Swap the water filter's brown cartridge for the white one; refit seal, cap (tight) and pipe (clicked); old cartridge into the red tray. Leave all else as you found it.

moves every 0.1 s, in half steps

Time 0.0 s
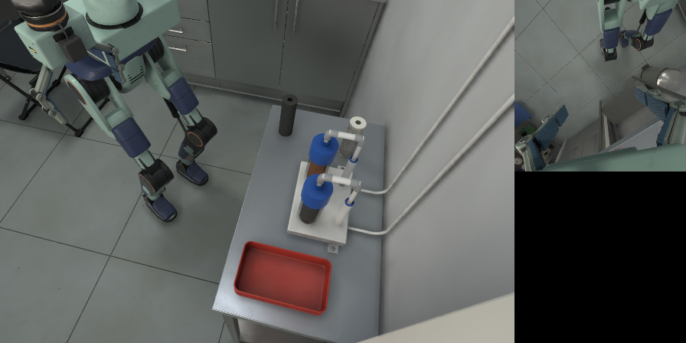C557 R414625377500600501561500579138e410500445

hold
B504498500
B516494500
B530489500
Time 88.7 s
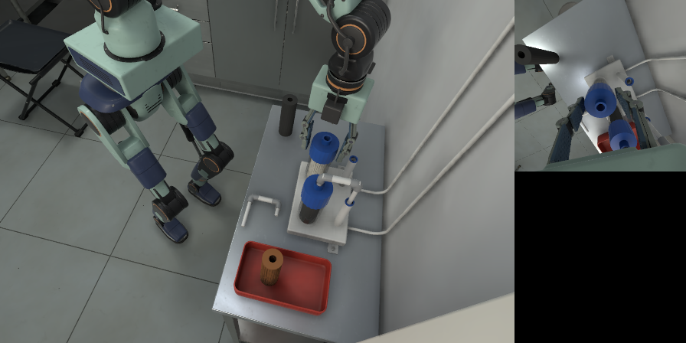C557 R538639355500600500593500464068e477521398

R500500500500396500500
R500500500500396500500
R500500500500396500500
R500500500498396501500e484504469
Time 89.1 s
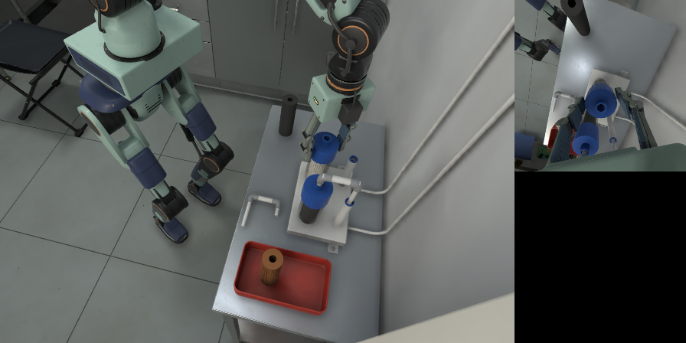C557 R538638355500600500591500541068e474521393

R500500500498394501500
R500500500500396500500
R500502500501398502500
R502500499500394500500
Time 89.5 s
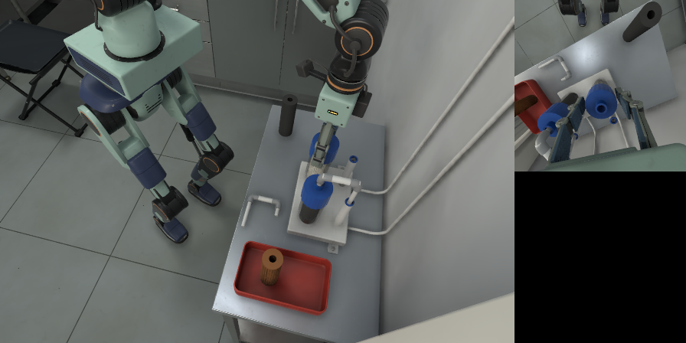C557 R538639355500600500534500594068e470522387

R502500499500398500500
R500500500500396500500
R501500502500396500500
R501500502500396500500
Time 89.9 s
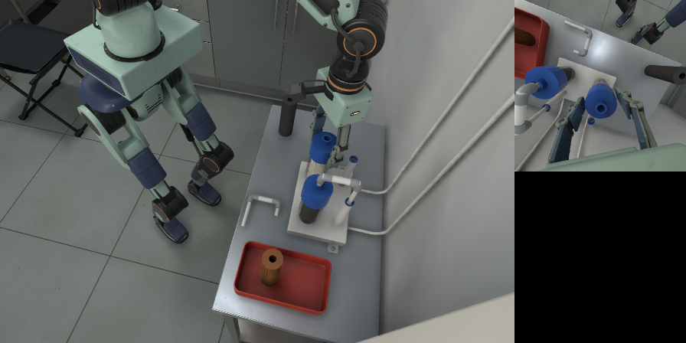C557 R538638355500600500457500590068e467523381

R500500500500398500500
R500502500500396500500
R501502502500396500500
R501500502500396500500
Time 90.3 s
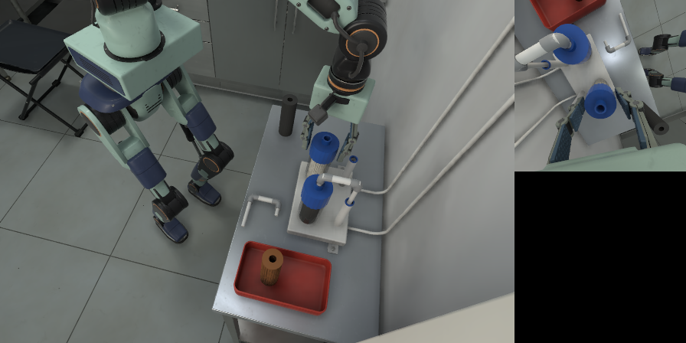C557 R538639355500600500405500532068e464526376

R500500500500394500500e481516467
R500500500499396498500
R498500501500398500500
R498500501500396500500
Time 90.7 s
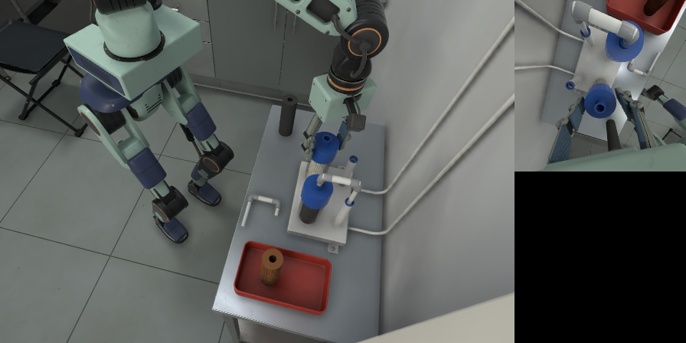C557 R538638356500600500411500455068e461529369

R500502500500398500500
R500500500500400500500
R500500500500418500500
R500500500499440498500
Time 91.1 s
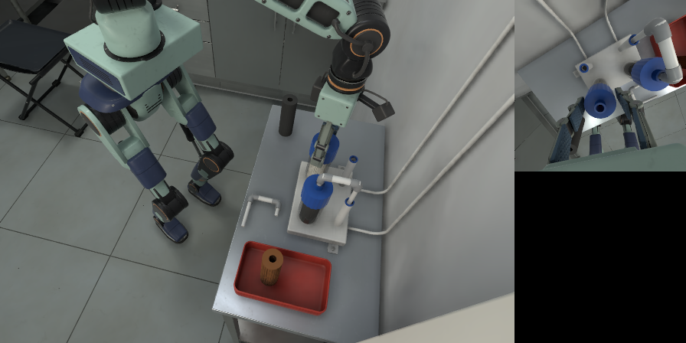C557 R538638355500600500459500409068e458534364

R500500500500468500500
hold
R500500500500500500500
hold
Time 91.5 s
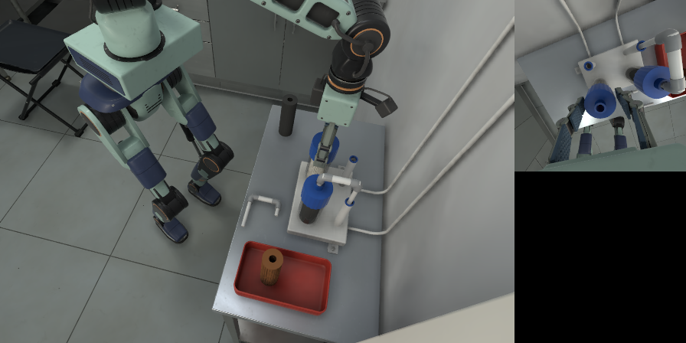C557 R538638355500600500467500405068e458534363

R500500500500500500460
R500502500500500500460
R500502500500502500460
R500500500500502500460
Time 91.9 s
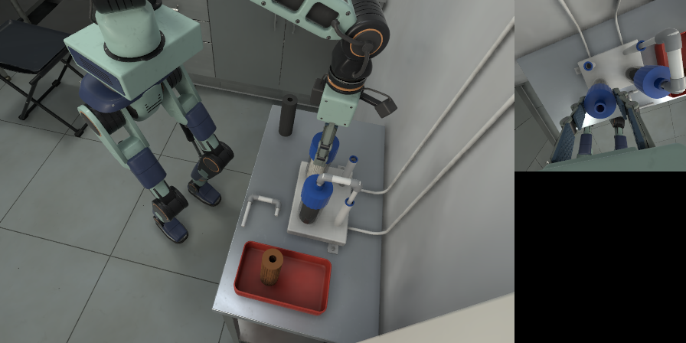C557 R538639355500600500467500406058e458534363

R500500500500500500490
R500500500500500500490
R500500500500504500490
R500500500500522500500e500500500
R500500500500546500500
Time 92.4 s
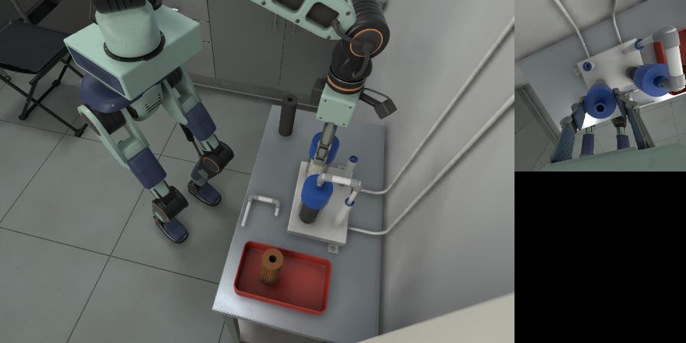C557 R538639355500600500460500408057e458534363

R500500500500574500500
R500502500500594500500
R500502500500602500500
R500502500500604500500
